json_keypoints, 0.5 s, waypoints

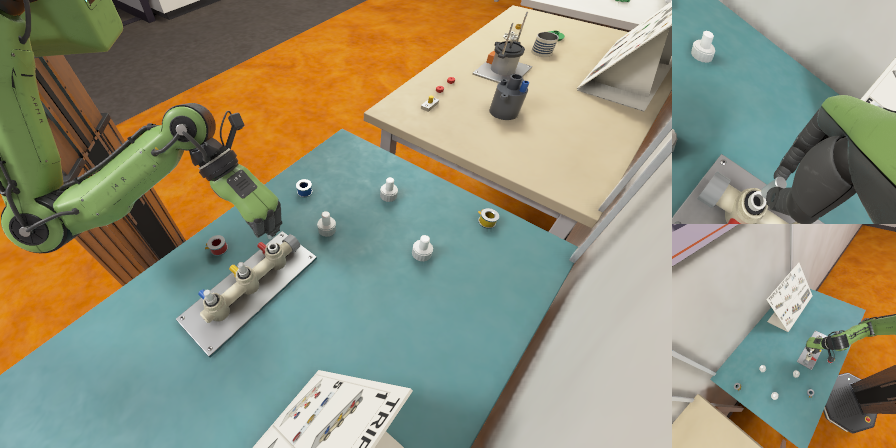R 395 -318 121, 1 0 -100, 74 -68 0, 1, tips 16 34 124, 16 56 125, 7 45 63, -10 43 56. Base. Camera 515 -743 641, 1 63 -77, 100 -7 -4
{"arm": {"points": [393.8, -317.9, 241.0, 387.1, -310.4, 121.0, 402.7, -324.8, 121.1], "thumb": [15.6, 34.0, 123.6], "index": [16.3, 55.7, 125.4], "middle": [6.6, 44.8, 62.5], "ring": [-9.9, 43.2, 56.0]}, "base": [0.0, 0.0, 0.000]}

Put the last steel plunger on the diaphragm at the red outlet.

{"arm": {"points": [397.4, -317.4, 240.0, 390.6, -310.6, 120.0, 405.3, -324.1, 120.1], "thumb": [17.0, 44.8, 120.1], "index": [18.0, 44.8, 121.1], "middle": [6.6, 44.8, 62.3]}, "base": [-3.0, 0.0, 0.001]}
